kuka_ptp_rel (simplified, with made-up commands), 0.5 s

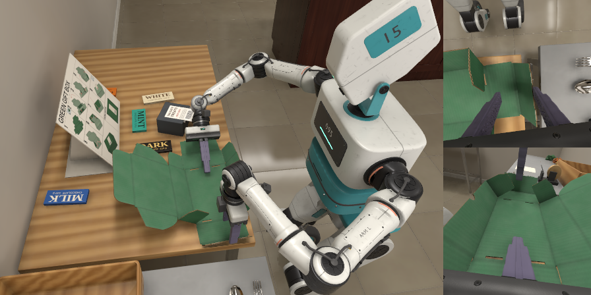R joints 70 56 -88 83 -36 59 -92, 487 -152 19, 0 85 -52, 100 2 2, 0. L joints 87 36 -80 100 -91 97 68, 459 143 76, 1 -2 -100, -7 100 -2, 69. Torso joints 278. Base. Camera 623 712 1018, -15 -69 -71, -98 17 4

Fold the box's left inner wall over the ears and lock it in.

R: PTP_REL {A1 4.94, A2 2.21, A3 -0.41, A4 3.55, A5 -3.18, A6 2.02, A7 5.66}
L: PTP_REL {A1 -3.40, A2 11.73, A3 2.99, A4 6.70, A5 0.37, A6 -5.94, A7 -5.84}
L: GRIP(66.6)
